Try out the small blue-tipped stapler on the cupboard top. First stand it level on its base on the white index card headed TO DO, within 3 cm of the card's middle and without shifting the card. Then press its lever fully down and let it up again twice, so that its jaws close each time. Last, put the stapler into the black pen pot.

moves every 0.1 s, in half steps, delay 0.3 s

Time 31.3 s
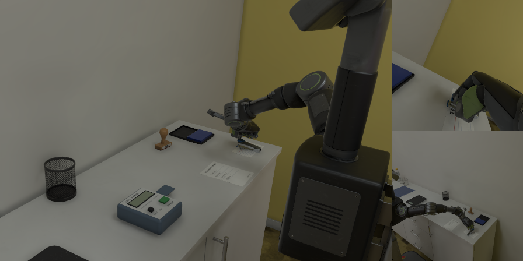C523 R551649599497594533561476575000t523546576i521552609m506550571r488546564l473544558e589577516

R499498498
Ri500501501
Ri500499500
Rt499500507i499506502
Rt497493522i497521504
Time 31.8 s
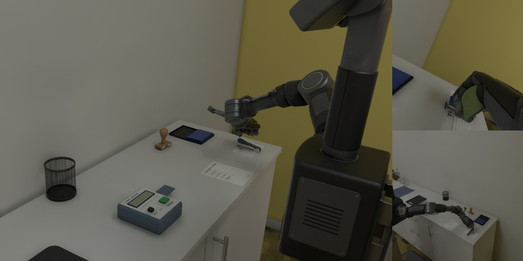C523 R551647599497594533561476575000t523546576i521552609m506550571r488546564l473544558e590576516

Rt495471535i497537501
Rt495459530i498538498l501500500
Rt496462516i498529496
Rt498474503i499516496
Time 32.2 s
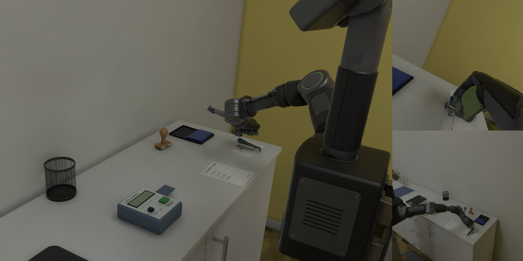C523 R551647599497594533561476575000t522546584i520560612m506550571r488546564l473544558e590576516

Rt499487500
hold
hold
R509498495498498505500t500503500i500497501e525506500
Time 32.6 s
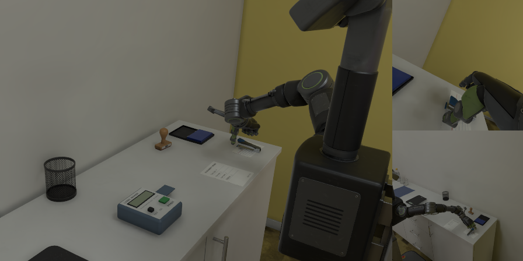C523 R551647599497594533561476575053t517504614i517597610m506550571r488546564l474544558e590576516

R519500492495498512500t500509500i500492502e547512499
R535504488492496518500t500511500i500489503e567510493
R541508483489492522500t500510500i500490502e567494484
R542512477486490528500t500510500i500492502e532444471
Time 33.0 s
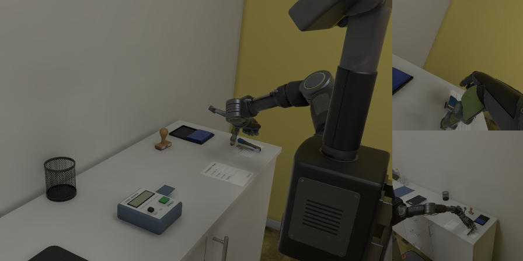C523 R552647598494595532561478576057t516500614i517597610m506550571r488546564l474544558e592577516

R548512479485492531500t500510500i500491501e499416464
R549506485487496527500t500509500i500490501e487428468
R541512487491496521500t500507499e492462481
R525518491495498512500t500507499i501495500e492484493
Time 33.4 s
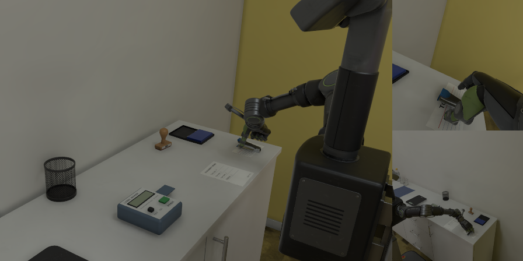C523 R558649595479595524560493580040t516511614i517586612m506550571r488546564l474544558e603574513

R511520494497498504500t500505500i500498500e488498502
R501516497t500501500i500495500m500500499l500500499e484502504
R499508498500500500500i500501500l500499500e484500504
Rt500504500i500499500e490500503
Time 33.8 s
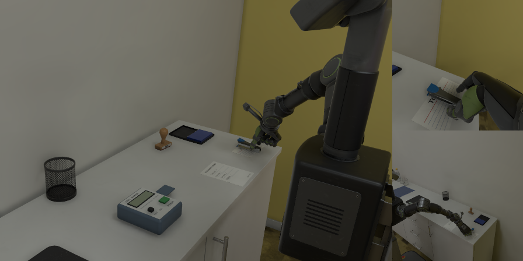C523 R566652592464592517557508582023t516522613i518575613m506550571r488546564l474544558e601563508

R499500498t500506499i500496500
Rt500501500i500499500
Rt500501500i500498500l500501500
Ri500502500
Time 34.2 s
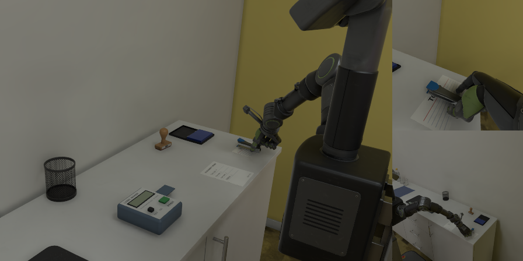C523 R566654592463592517557508582022t516524613i518573613m506550570r488546564l474543558e598563508

hold
hold
R499500498t500501500
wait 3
Rt500504500i501494499
Rt500510500
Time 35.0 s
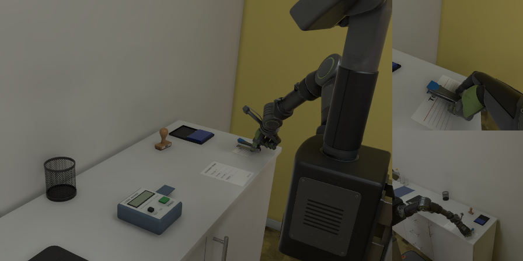C523 R566654593463592516557508582016t516528613i518571613m506550570r488546564l474544558e598563509

Rt500511500i501494499
Rt500503499i500496499
Rt501506498i501492498m500500499r500500499l500500499
Rt502511496i502489497m500500497r500500497l500500498
Rt502514495
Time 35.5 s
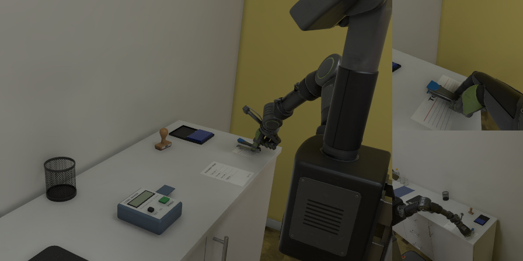C523 R566654593463592516557508582005t516534613i519562612m506550570r488546564l474544558e598563509

Rt502510497i501495499m500500497l501500498
Rt502507498i500498500m500500497r500500498l501500498
Rt501505499i499499500r500500498
Rt502507498m500500497r500500498l500500498
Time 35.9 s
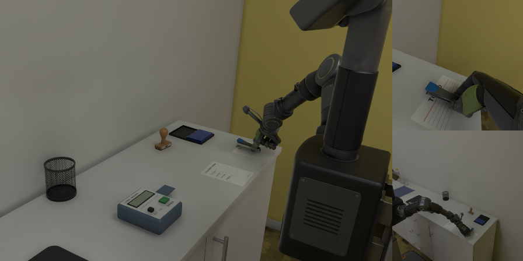C523 R566654593463592516557508582005t516533613i520558611m506550568r488546562l474544557e598563509

Rt502510497i501493498r500500498
Rt502514495i502489497m500500498r500500498l500500498
Rt502517493i502486495m500500498
R499496498t503518493i502486495r500501498e493498499
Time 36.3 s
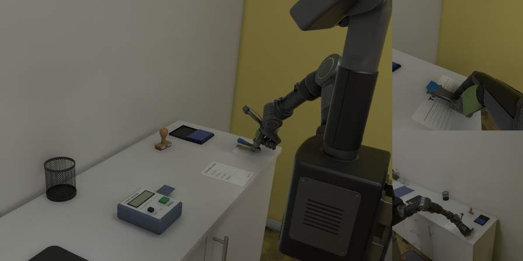C523 R566654593463592516557508582005t516534613i519561612m506550565r488546559l475544554e598563509

R499488498t504521493i503484494l500500499e486490496
R497472499i503483494e484482491
R490456499500498500500r500501499e480474484
R477444494501494497500e474466478
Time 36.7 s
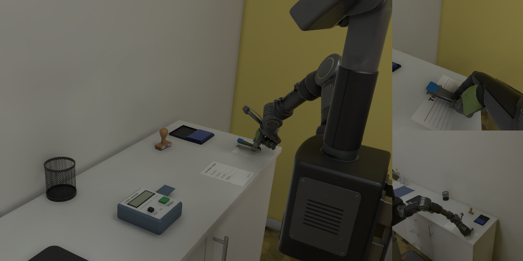C523 R566654593463592516557508582003t516535612i520560612m507550562r488546557l475544553e597563509

R461446482504486491500e458460473
R442456468507476487500e431458465
R426468456507468483500e415462457
R420474448508464482500t507520492m500501499l500501499e424470457
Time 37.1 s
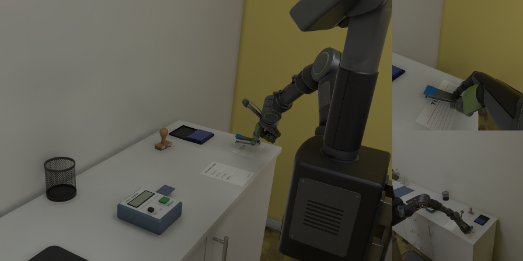C523 R564647592464592516556508583003t515535613i522559612m507550562r488547556l475544552e593557505

R421478447508464482500
R424478448508466482500
R422478449508466482500
R420476448508464482500e472486465
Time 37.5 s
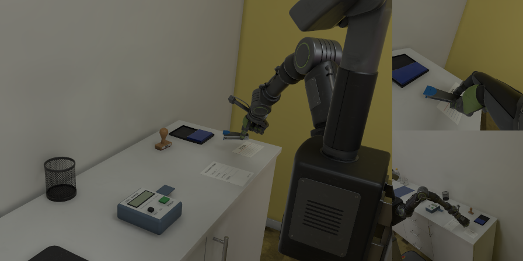C523 R550640585471595514538498592003t515535613i522559612m507550562r488548556l475545552e577549497

R422476449508464482500
R423476451508464482500
R422478449507464483500
R420476448507464483500
